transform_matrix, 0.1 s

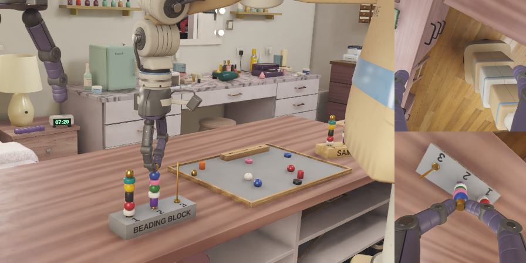R 468 -93 123, 0 0 -100, -10 100 0, 8, tips 0 -12 145, 0 12 145. L 454 282 307, 0 0 -100, 0 -100 0, 126, tips 0 75 146, 0 -74 147. Base. Camera 95 687 410, 34 -91 -25, -93 -36 4
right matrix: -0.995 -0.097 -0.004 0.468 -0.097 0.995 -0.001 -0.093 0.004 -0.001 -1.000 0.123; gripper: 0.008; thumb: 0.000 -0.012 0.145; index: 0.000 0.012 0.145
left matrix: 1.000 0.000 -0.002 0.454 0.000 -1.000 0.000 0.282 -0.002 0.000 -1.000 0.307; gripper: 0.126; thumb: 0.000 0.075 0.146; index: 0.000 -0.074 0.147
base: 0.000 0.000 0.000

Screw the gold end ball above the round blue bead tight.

right matrix: -0.997 -0.075 -0.004 0.468 -0.075 0.997 -0.001 -0.093 0.004 -0.001 -1.000 0.123; gripper: 0.000; thumb: 0.000 0.009 0.134; index: 0.000 -0.020 0.127
left matrix: 1.000 0.000 -0.003 0.454 0.000 -1.000 0.000 0.282 -0.003 0.000 -1.000 0.307
